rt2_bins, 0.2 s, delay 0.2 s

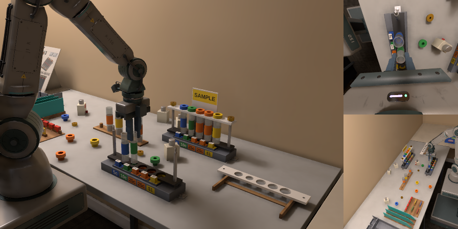R 381 -117 147, 0 0 -100, 100 -3 0, 22. Base. Camera -361 -819 582, 76 56 -33, 60 -80 2

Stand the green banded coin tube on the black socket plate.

0 127 128 126 128 128 128 215 128 128 128
